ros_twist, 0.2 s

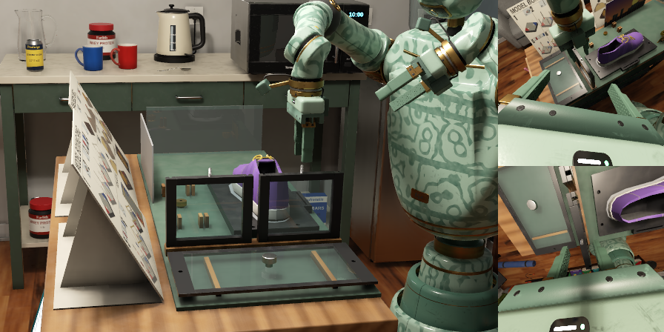R 550 56 214, 0 0 -100, -34 -94 0, 44. L 421 159 333, 60 -50 -63, -79 -51 -35, 110. Base. Camera 1466 1301 647, -51 -81 -29, -85 53 3

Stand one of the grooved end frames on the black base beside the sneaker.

right_twist: {linear: {x: 0.001, y: 0.003, z: -0.019}, angular: {x: 0.00, y: 0.00, z: 0.00}}
right_gripper: {position: 0.044}
left_twist: {linear: {x: 0.000, y: 0.000, z: 0.000}, angular: {x: 0.00, y: 0.00, z: 0.00}}
left_gripper: {position: 0.110}
cmd_vel: {linear: {x: 0.000, y: 0.000}, angular: {z: 0.00}}
